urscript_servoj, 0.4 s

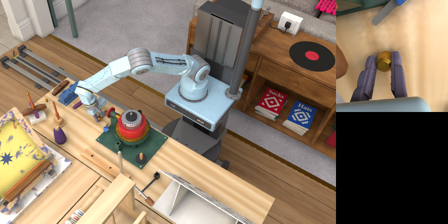R joints 15 53 -31 90 22 71 3, 530 -275 22, -1 25 -97, 100 4 0, 23. Torso joints 473. Base. Camera 1235 607 1423, -53 -35 -77, -58 81 4
servoj([0.2687, 0.9169, -0.5429, 1.5742, 0.3911, 1.2373, 0.0551])
rq_move(174)
set_torso([0.473])
set_base([0.000, 0.000, 0.0000])

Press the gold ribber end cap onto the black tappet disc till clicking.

servoj([0.2614, 0.8822, -0.5537, 1.5669, 0.3518, 1.2789, 0.0659])
rq_move(253)
